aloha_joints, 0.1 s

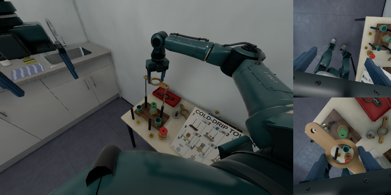R joints 93 40 -88 81 92 -93 43, 541 -226 334, 1 2 -100, -3 -100 -2, 71. L joints 122 40 -90 104 -61 103 -93, 389 152 514, 0 0 -100, 33 -94 0, 110. Torso joints 476. Base. Head -18 45. Camera 107 -26 666, 67 -22 -71, -32 -95 0
[2.126, 0.703, -1.567, 1.822, -1.063, 1.802, -1.620, 1.00, 1.615, 0.692, -1.538, 1.410, 1.604, -1.620, 0.747, 0.64, 0.476, 0.000, 0.000, 0.000, -0.321, 0.784]

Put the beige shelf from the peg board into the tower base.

[2.126, 0.702, -1.567, 1.822, -1.063, 1.803, -1.620, 1.00, 1.608, 0.694, -1.539, 1.416, 1.600, -1.614, 0.750, 0.55, 0.476, 0.000, 0.000, 0.000, -0.322, 0.783]
